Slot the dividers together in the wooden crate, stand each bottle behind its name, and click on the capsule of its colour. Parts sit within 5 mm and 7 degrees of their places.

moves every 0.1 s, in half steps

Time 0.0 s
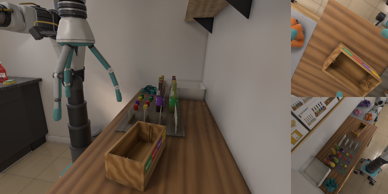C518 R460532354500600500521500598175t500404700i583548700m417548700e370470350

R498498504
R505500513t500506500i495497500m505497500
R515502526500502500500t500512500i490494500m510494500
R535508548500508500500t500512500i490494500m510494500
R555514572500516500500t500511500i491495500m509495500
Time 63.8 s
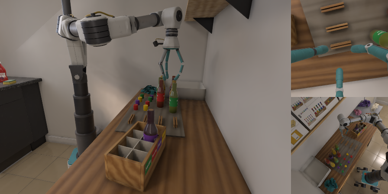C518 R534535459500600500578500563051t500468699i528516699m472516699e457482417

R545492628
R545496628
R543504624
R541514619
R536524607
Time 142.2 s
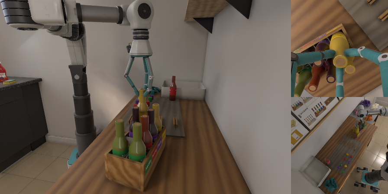C518 R499542406502600501599498515021t500485698i515509699m485510699e406470394

R496564503
R496560503
R496546503
R496532503t500523492
hold
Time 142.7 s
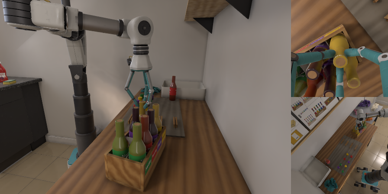C518 R499554406502600501599498515021t500485699i515508699m485510699e406470394

hold
R496496503
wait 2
Rt500512496i482490493m518489492
Rt500499500i500500501m500500501
Ri501500500m499500500
Rt500499500i501501500m499501500
Rt500499500i501501499m499501499
R498494504t500498500i502501500
R498480504t500491500i507504500m493504500
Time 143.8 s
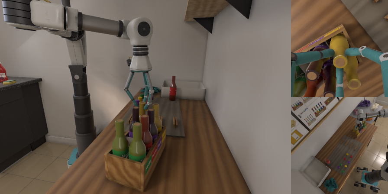C518 R499554406502600501599498515027t500482699i517510699m482511699e406470394

R498462504t500486500i510506500m489505500
R496444503i509505500m492504500
R497438505
R504450520
R513468540
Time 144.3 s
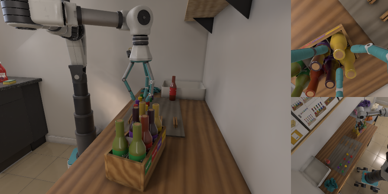C518 R499545407503600500599497515052t500468699i528516700m472516699e406470394

R527480572500502500500
R536484598
R543486615500504500500
R544486623499506502500
R545488625501508503500
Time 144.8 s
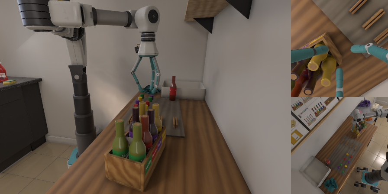C518 R507542427502600500599498513052t500468699i528516700m472516699e419471396

R545488628502508501500e589508527
R545488628500508500500e591504532
R545488628500508500500e594504540
R546488626500508500500e596502546
R546488626500508500500
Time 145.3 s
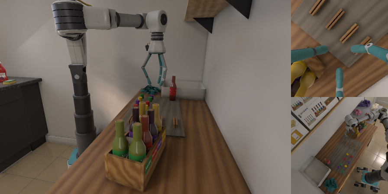C518 R518540454501600500600499507052t500468699i528516700m472516699e440473404

R546488626500508500500
R546488626501508498500
R545488628501508498500
R544490627500508500500
R544488627500508500500e583494580
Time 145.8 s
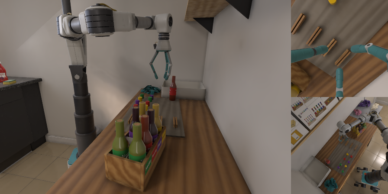C518 R529538481501600500600499501052t500468699i528516700m472516699e461474419

R544486627500510500500e577496583
R544482627500510500500e575494591
R541482628500508500500e571494596
R544484627500508500500
R544486627501508498500
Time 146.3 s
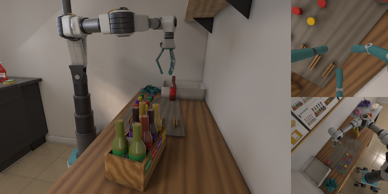C518 R538535505500600500600500495052t500468699i528516700m472516699e478472440

R544486627501508498500
R544488627501508498500
R544492627501508498500
R544494627501508498500e537490626
R544500627501506498500
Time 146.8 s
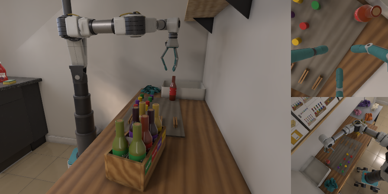C518 R549534535500600500599500488052t500468699i528516700m472516699e489471467

R543506624501506498500
R539518618
R537528606501504498500
R526536578
R514538547
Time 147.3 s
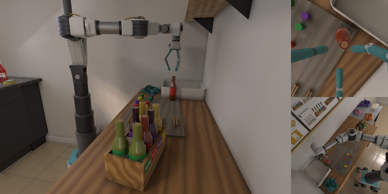C518 R558538559499600500599501485052t500468699i528516700m472516699e491472496

R505526521
hold
hold
hold
hold
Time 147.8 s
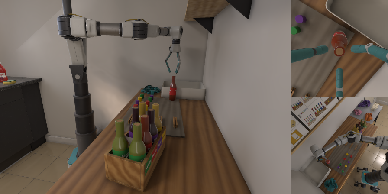C518 R559542562500600500599500485052t500468699i528516700m472516699e491473498

hold
hold
R496498500
hold
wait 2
R496512503t500502500i497499500m502499500
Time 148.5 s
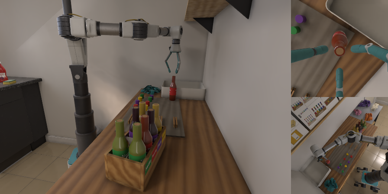C518 R559542562500600500599500484052t500468699i528516700m472516699e491474498

R496528503t500504500i496498500m504498500
R497548501i496498500e499520506
R497556501t500504500i496497500m504498500
R497550501t500504500i496497500m503498500
R495540502i496497500m503498500
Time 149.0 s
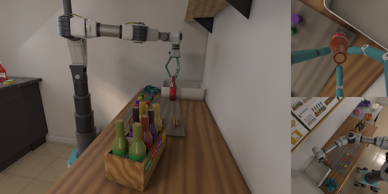C518 R559552562500600500599500485038t500475699i521512699m478513699e491478498

R497522501t500504500i496498500m503498500
R497510501i496498500m503498500
Rt500504500i496498500m503498500
Rt500503500i496498500m503498500
Rt500503501i496498500m503498501
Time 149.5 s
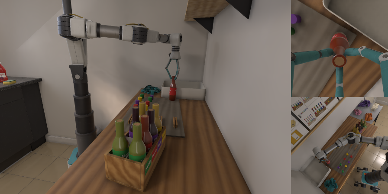C518 R559554562500600500599500485027t500480699i516509700m482510699e491479499

Rt500503501i501500500m503498501
Rt500504500m504498500
Rt500505498i492496497m506496497
Rt500513495i481489493m516490493
Rt500517494i477487491m521487491
Rt500519493i475486490m524486490
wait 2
R495480502
R494466499
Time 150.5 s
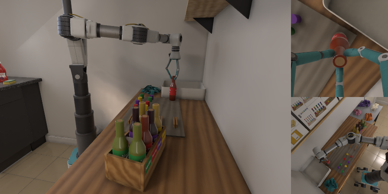C518 R559555562500600500599500485021t500484698i515509699m485509699e491479498

R489460486i474484489m526484489
R480462468t500521492i471482486m529483486
R468464439500502500500t500524491i468481484m532481484
R457466411t500525490i466480483m533480483e498490387
R447466391e490488368
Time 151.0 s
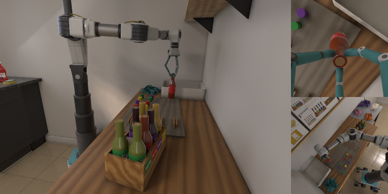C518 R555548553501600500599499484021t500484698i515509699m485508699e491477484

R443468382499502502500e480488365
R439468380499504502500e471494367
R439468380e464494372
R437470381499504502500e455494375
R437470381499504502500e450490381
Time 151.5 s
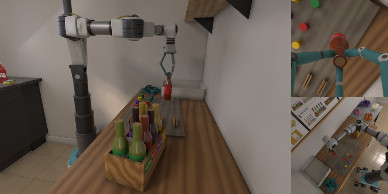C518 R543542526501600500598499482021t500484698i514509699m485508699e485475454

R436468383499504502500e442488384
R436468383499504502500e437490390
R434468382499504502500e430488393
R434470382499504502500
R433468384499504502500
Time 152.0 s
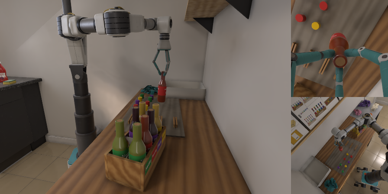C518 R530536500501600500598499479021t500484698i514509699m485508699e470473429

R431468383499504502500
R430468385499504502500t500524491i467478483m534481483
R428470385499506502500
R429468388
R427468387499506502500
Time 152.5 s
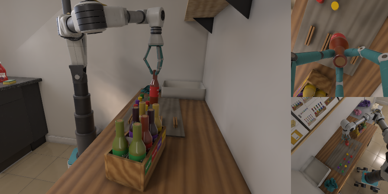C518 R515531474501600501597500475021t500484698i515509699m486508699e450471410

R426468389
R424466388499504502500
R423466390499504502500
R423466390499506502500
R421466391
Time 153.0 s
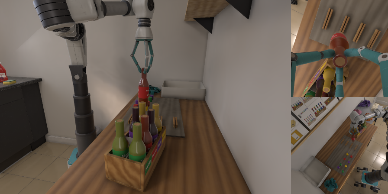C518 R499525449500600501596500472021t500484698i515509699m486508699e425470398

R422466392498504499500
R422466392498504499500
R423466390497506501500e387504484
R426466389499506502500e393508491
R430466386e403512496
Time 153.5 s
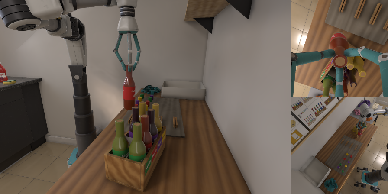C518 R483519425501600500595500469021t500484698i515509699m486508699e400470393

R436468383499504502500e411502503
R444468380499504502500e421482505
R464470377e439464505
R487472375497504501500e470450505
R523480379e513456502
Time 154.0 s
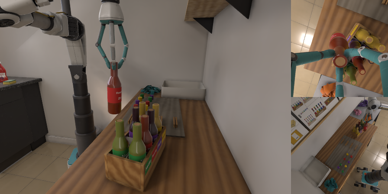C518 R473514401500600501594500466021t500484698i515509699m486508699e385466394

R551496389498504499500
R571518412
R573538434
R556548463
R533546483
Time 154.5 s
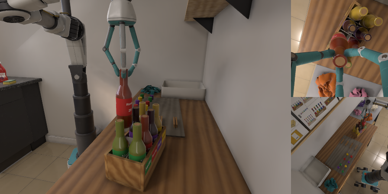C518 R485517379500600501593501464021t500484698i515509699m486508699e396464393

R513530497
hold
hold
hold
hold
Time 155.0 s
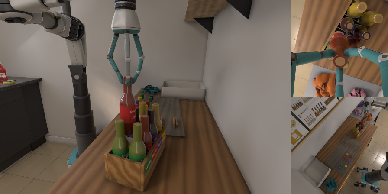C518 R488523378500600500593500464021t500484698i515509699m486508699e397464394

hold
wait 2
R497492505
Rt499523492i466478482m533480483
hold
hold
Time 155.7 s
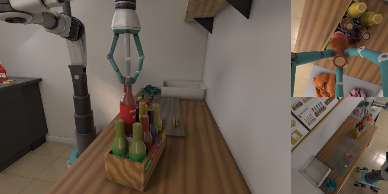C518 R488523378500600500593500464021t500483698i515508699m486508699e397464394

R498510504499500497500
R496526503
R496540504499500497500
R496540503499500497500
R496540503
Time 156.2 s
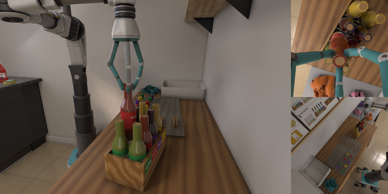C518 R488528378501600500593499464021t500483699i515508699m486508699e395463394

R496538503
R496544503
R496550503
R496560503
R496564503
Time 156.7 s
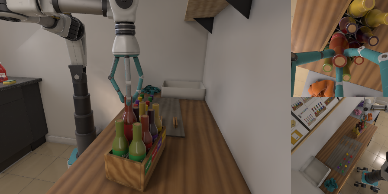C518 R488541378502600500593498464021t500483699i515508699m486508699e395463394

R496564504
R496560504e507512499
R498546504
R498530504
R496514503
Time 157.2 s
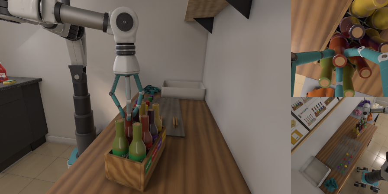C518 R488554378502600500593498464021t500483699i515508699m486508699e396465393

R496502503
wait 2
R498496504t500512496i482489493m518490493
Rt500499500i500500501m500500501
Ri501500500m499500500
R496496503t500499500i501501500m499501500
R496496503t500499500i501501499m499501499
R496494503t500498500i502501500m499501500
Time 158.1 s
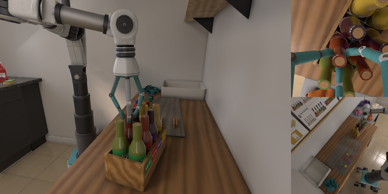C518 R488555378502600500593498464026t500481699i517510700m483509700e396465393

R496478503t500491500i508504500m492505499
R496460503t500486500i512507500m488507500
R496444503i510506500
R499438506
R497450523
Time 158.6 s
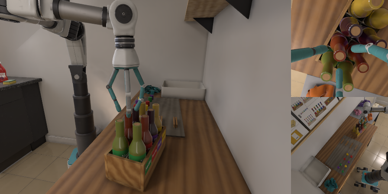C518 R488547378502600500593498464054t500466699i529517699m471516699e395464393

R497468546500496500500t500499501
R496484579500490500500
R495492607500484500500
R494498627500478500500
R497504635502474501500
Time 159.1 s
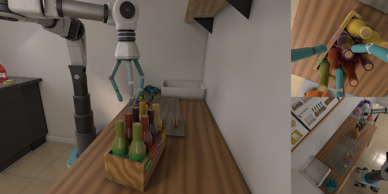C518 R488543392502600499596498470056t500465700i529517699m471517699e394463394

R498512638502472501500e521510499
R499520636502470501500e530518499
R502528635502466501500
R507532633502464501500
R511536633502464501500
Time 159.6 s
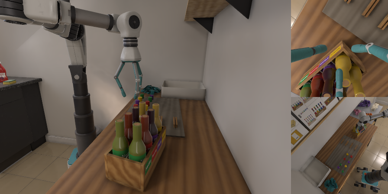C518 R488548424502600500600498495056t500465700i529517699m471517699e401466394

R516538633500464500500
R519536632500464500500
R521536632500464500500
R521534632502464501500
R521534632501462503500
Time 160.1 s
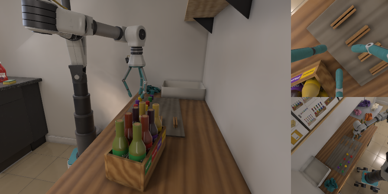C518 R492556449501600500598499520056t500465700i529517699m471517699e420474397

R521534632500464500500e600544537
R523534632500464500500e604548548
R524536631500466500500e601546553
R523540628500468500500
R523544628500470500500
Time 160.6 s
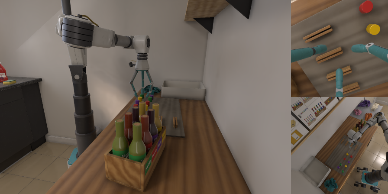C518 R498564478500600500589500545056t500465700i529517699m471517699e444485408

R523548623501472498500
R520558615501474498500
R519564601501478498500
R512560573
R506552546
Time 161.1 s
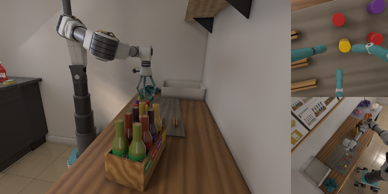C518 R504578503500600500578500562056t500465700i529517699m471517699e461497423

R501532521501498498500
hold
hold
hold
hold
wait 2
